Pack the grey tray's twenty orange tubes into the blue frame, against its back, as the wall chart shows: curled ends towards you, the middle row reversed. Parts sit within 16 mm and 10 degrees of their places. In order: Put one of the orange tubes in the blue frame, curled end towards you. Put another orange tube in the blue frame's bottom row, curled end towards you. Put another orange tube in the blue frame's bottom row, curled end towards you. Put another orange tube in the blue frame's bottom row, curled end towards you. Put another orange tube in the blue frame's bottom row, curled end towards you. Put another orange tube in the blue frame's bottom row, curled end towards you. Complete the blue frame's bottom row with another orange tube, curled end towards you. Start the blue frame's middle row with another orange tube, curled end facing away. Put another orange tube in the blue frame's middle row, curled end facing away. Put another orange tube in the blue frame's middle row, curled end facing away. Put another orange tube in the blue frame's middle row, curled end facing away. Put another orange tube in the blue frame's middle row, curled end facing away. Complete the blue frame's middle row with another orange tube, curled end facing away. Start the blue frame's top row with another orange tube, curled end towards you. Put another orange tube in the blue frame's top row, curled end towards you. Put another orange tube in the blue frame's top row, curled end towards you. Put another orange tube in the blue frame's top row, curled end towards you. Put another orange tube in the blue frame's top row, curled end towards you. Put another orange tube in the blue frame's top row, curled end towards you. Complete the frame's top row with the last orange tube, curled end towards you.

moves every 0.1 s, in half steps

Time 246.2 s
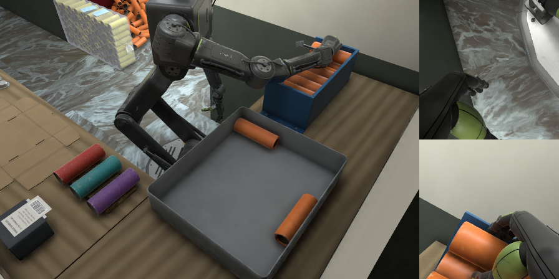C546 R625690570518580557549442565064t516508625i521586626m504587625r488587622l473587609e543661486 L500835631437572529426433508096t515512623i521394624m504394625r487393622l472396602e493711621

R499502498
R496484493t498494499
R494460486500498500500t498493499i500503500m500503500r500503500l500502500
R486440463496492501500t500500499
R476440439491486502500t501502500l500502499
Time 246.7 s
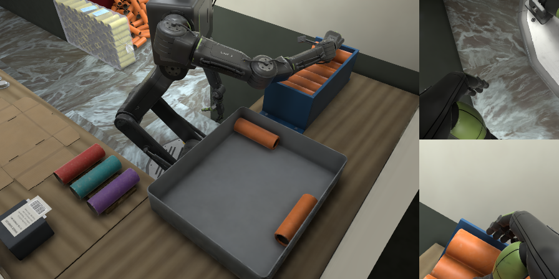C546 R623682564515582556547444569072t514502624i521589626m504589625r488589622l472590609e543657480 L500835631437572529426433508096t515512623i521394624m504394625r487393622l472396602e493711621

R466444416489478503500e498454435
R460450399484472504500
R457456393480468505500l501499501
R458464391480468505500t500501500
R457472388481468503500e489462459
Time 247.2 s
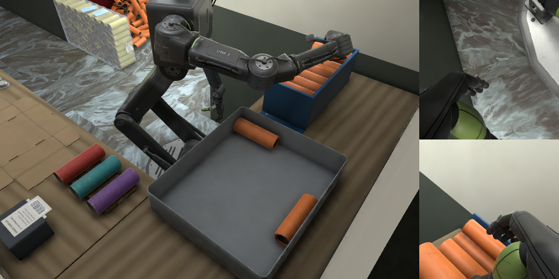C546 R612672536499590543528458587070t515504624i521589626m504589625r488590622l473590609e541646464 L500835631437572529426433508096t515512623i521394624m504394625r487393622l472396602e493711621

R455482388479466502500l499501500e487464465
R453490387479466500500e488468470 Le500500500
R453496387479466500500
R453496387478468498500
R453498385478468498500
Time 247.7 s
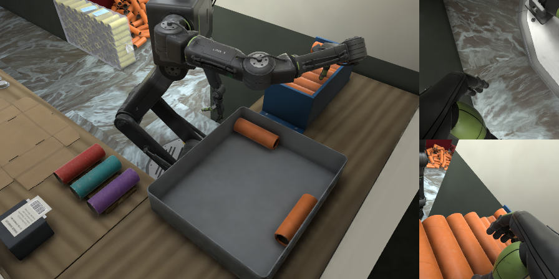C546 R600670504490597523499477597070t515504624i521589626m504589625r488590622l472591608e537638455 L500835631437572529426433508096t515512623i521394624m504394625r487393622l472396602e493711621

R453496387478468496500e483474470
R452498389479468494500e480474469
R451498386479468494500e476478466
R451500386479468494500e474482466
R451498386479468492500e470486465
